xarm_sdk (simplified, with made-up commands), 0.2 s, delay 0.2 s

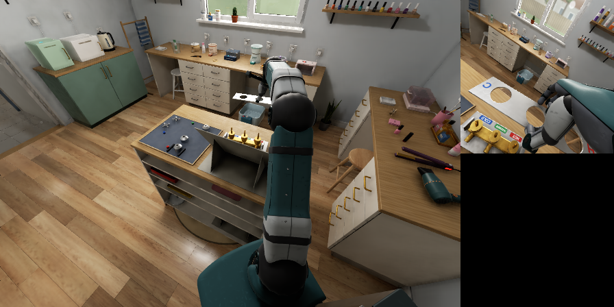R 716 -287 328, 17 17 -97, 72 -69 0, 32, tips 16 14 113, 16 78 113, 6 45 62. Base. Head -21 46. Camera 15 143 771, 64 -25 -72, -37 -93 0
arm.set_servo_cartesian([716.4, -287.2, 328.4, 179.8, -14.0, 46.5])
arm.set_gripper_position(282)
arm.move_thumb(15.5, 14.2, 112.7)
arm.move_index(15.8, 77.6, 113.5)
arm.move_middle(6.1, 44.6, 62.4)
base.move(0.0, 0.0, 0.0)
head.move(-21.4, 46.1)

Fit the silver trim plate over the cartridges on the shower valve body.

arm.set_servo_cartesian([742.1, -258.6, 212.4, 179.3, -15.0, 48.7])
arm.set_gripper_position(149)
arm.move_thumb(16.4, 30.3, 108.8)
arm.move_index(17.9, 61.9, 108.0)
arm.move_middle(6.1, 44.7, 63.2)
base.move(0.1, 0.0, 0.0)
